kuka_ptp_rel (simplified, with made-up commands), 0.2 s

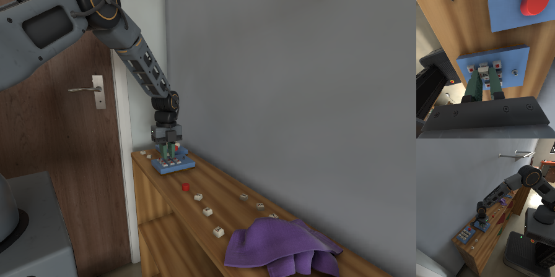R joints -27 48 87 0 45 -55, 522 240 54, 0 0 -100, 99 -14 0, 17. Torso joints 465. Base. Camera 164 -386 318, 63 72 -28, 75 -66 2

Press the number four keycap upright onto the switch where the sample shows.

PTP_REL {A1 0.05, A2 0.61, A3 -0.21, A4 0.00, A5 -0.39, A6 -0.05}
GRIP(0.3)
